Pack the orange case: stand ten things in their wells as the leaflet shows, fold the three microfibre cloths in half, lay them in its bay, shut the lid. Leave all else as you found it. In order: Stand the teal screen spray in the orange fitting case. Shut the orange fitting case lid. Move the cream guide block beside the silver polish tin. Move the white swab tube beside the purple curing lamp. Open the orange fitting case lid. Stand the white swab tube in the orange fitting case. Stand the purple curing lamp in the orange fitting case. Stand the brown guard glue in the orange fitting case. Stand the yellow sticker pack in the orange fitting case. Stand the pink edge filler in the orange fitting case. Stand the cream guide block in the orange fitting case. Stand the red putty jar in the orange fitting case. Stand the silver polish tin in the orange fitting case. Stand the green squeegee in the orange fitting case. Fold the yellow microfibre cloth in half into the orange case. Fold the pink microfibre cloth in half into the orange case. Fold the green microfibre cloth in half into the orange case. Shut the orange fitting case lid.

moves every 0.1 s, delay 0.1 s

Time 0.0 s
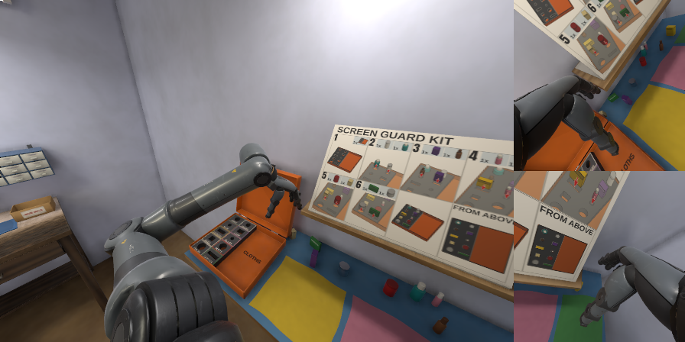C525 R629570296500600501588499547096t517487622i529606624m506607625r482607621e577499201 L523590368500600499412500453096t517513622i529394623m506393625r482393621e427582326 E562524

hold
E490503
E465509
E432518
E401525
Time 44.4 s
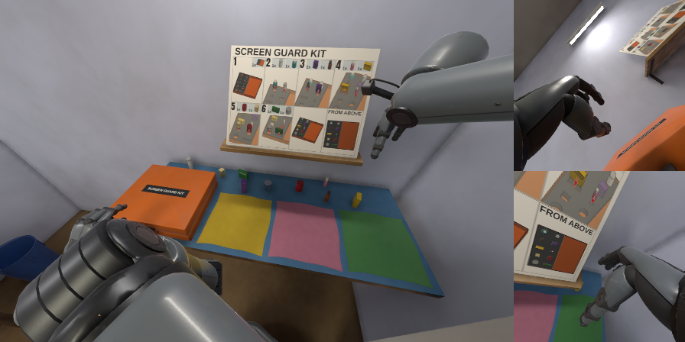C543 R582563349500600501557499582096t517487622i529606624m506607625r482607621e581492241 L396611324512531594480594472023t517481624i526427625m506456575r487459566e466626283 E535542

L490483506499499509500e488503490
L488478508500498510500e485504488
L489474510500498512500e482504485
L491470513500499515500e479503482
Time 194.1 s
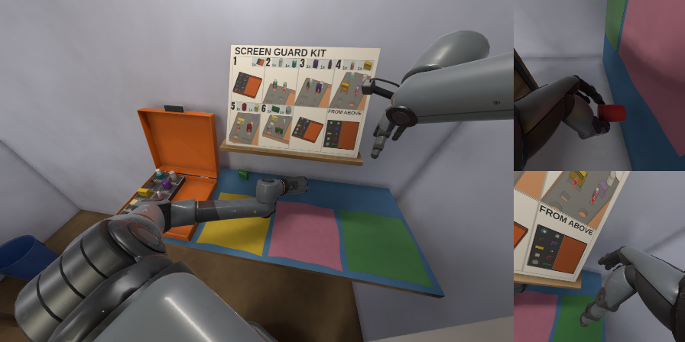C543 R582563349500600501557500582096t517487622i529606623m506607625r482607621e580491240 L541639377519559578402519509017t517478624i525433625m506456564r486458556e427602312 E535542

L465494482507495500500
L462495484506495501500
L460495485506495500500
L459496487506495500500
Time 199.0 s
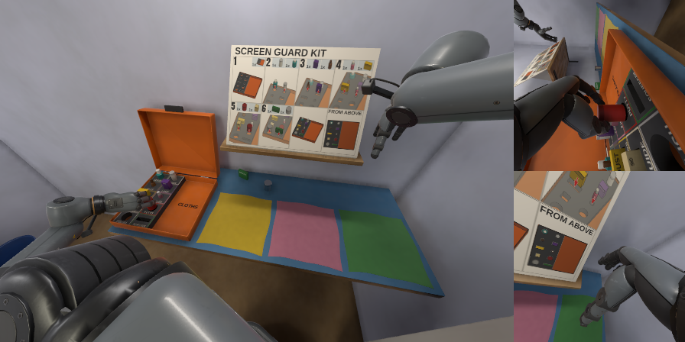C543 R582563349500600501557499582096t517487622i529606623m506607625r482607621e580491240 L391639357516564576402518505017t517478624i525433625m506455563r486457556e392586249 E535542

L500505500
L500506500
L500508500
L500508500
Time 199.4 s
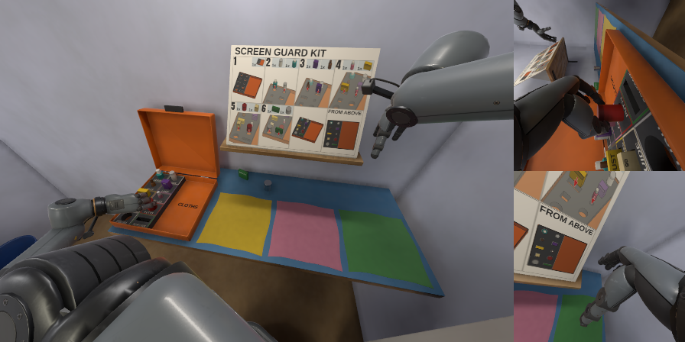C542 R582563349500600501557499582096t517487622i529606623m506607625r482607621e580491241 L391641357516564575402519505017t517478624i525433625m506455563r486457556e392587249 E535542

L500508500
L500506500
L500505500
L500503500
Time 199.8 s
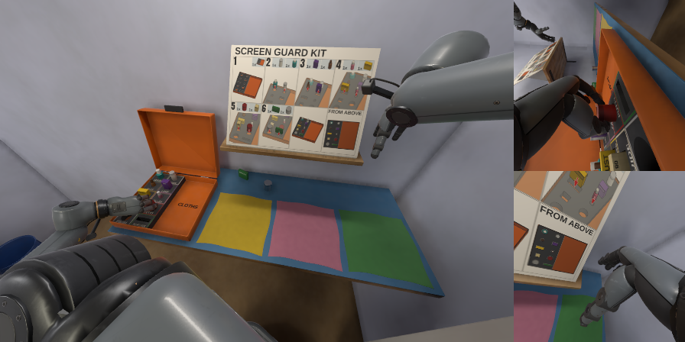C543 R582563349500600501557499582096t517487622i529606623m506607625r482607621e580491240 L391644357516564576402519505017t517478624i525433625m506455563r486457556e393589250 E535542

hold
L500500500
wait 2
Lt501496499i499505499
Lt501500500i500501500
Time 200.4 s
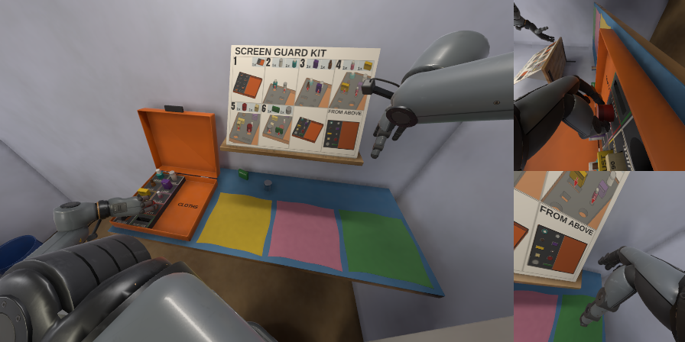C543 R582563349500600501557499582096t517487622i529606623m506607625r482607621e580491240 L391645357516564576402518505017t517478624i525433625m506455563r486457556e393589251 E535542

Lt500501500i500499500
Lt500501500i500498500
Lt499502500i500498500
Lt499503500i500497500
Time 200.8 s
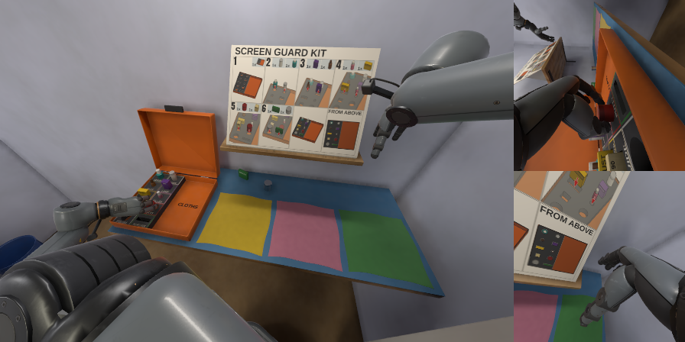C543 R582563349500600501557499582096t517487622i529606623m506607625r482607621e580491240 L391645357516564576402518505020t517480624i526431625m506455563r486457556e393589250 E535542

Lt500508500i501491500m500501504r500502504
Lt500508500i501489500m500500506r500503506
Lm500500506r500503507
Lm500500506r500501506
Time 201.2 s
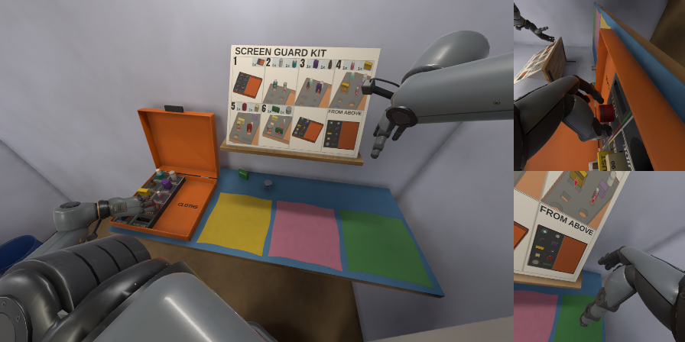C543 R582563349500600501557499582096t517487622i529606623m506607625r482607621e580491240 L391645357516564576402518505033t517488624i527420625m506455569r487460562e393589250 E535542

Lm500500505r500500504
Lm500501504r500500503
hold
Lm500500502r500500501
L500495498m500500501
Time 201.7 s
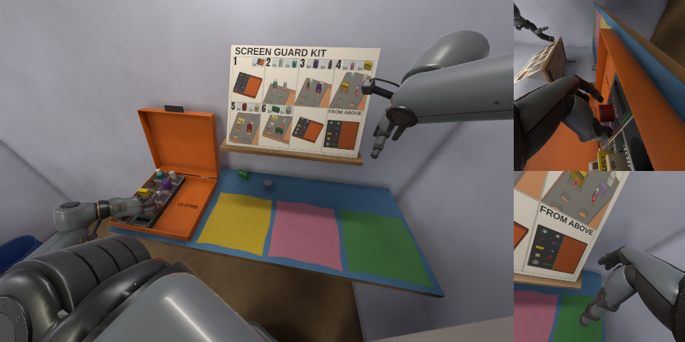C543 R582563349500600501557499582096t517487622i529606623m506607625r482607621e580491240 L391645357516564576402518505034t516489624i527419625m506456574r487460566e393589250 E535542

L499486496
L500481496500501500500
L503482498501503500500
L511484501501506500500
